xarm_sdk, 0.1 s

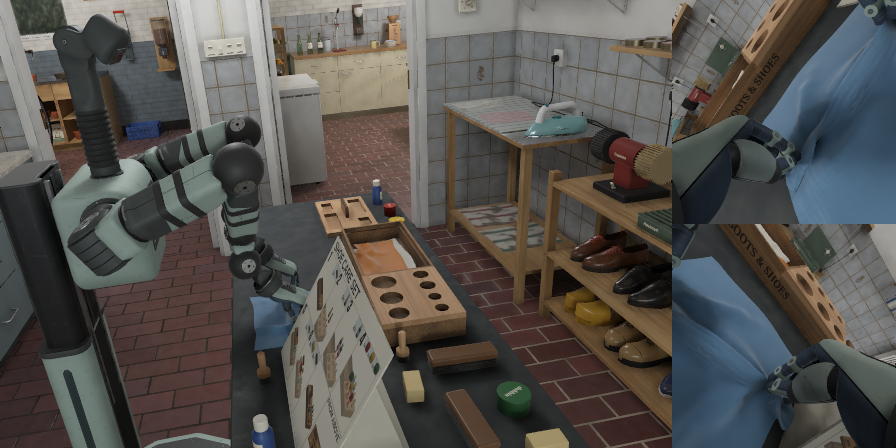R 418 -126 36, 1 0 -100, 100 -2 0, 0, tips 14 36 105, 19 45 106, 2 40 104, -10 38 102. L 410 49 13, -1 0 -100, -100 3 1, 0, tips 13 -41 101, 20 -41 105, 4 -40 104, -10 -39 102. Base. Camera 359 -1210 728, 14 91 -39, 98 -19 -8
right.set_servo_cartesian([418.0, -125.7, 36.0, 179.7, -0.2, 88.8])
right.set_gripper_position(0)
right.move_thumb(13.8, 36.0, 105.0)
right.move_index(18.8, 45.0, 106.4)
right.move_middle(1.8, 40.4, 104.0)
right.move_ring(-10.2, 37.9, 102.3)
left.set_servo_cartesian([410.0, 48.9, 12.5, 179.4, 0.0, -91.8])
left.set_gripper_position(0)
left.move_thumb(12.7, -40.9, 101.5)
left.move_index(20.1, -40.8, 104.6)
left.move_middle(4.1, -40.1, 103.9)
left.move_ring(-10.3, -38.7, 101.8)
base.move(0.0, 0.0, 0.0)

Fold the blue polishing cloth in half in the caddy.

right.set_servo_cartesian([418.0, -125.8, 36.1, 179.7, -0.1, 88.8])
right.move_thumb(17.0, 70.3, 85.0)
right.move_index(15.0, 21.7, 94.6)
right.move_middle(4.0, 33.1, 99.6)
right.move_ring(-10.2, 38.6, 102.3)
left.set_servo_cartesian([409.4, 48.2, 11.7, 179.3, -0.1, -91.8])
left.move_thumb(16.7, -63.9, 87.5)
left.move_index(15.9, -24.4, 95.9)
left.move_middle(4.4, -33.4, 99.8)
left.move_ring(-10.3, -38.6, 101.7)
